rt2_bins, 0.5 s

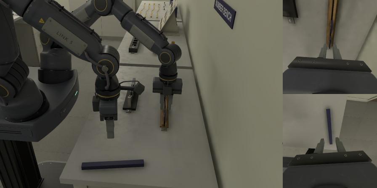R 408 -280 158, 0 0 -100, 18 -98 0, 38. L 578 -17 84, 0 0 -100, 100 0 0, 20. Base. Camera 546 -859 628, -7 86 -50, 100 9 2

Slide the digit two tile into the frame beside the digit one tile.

0 128 128 128 128 128 128 167 128 128 114 128 128 128 209 128 128 128
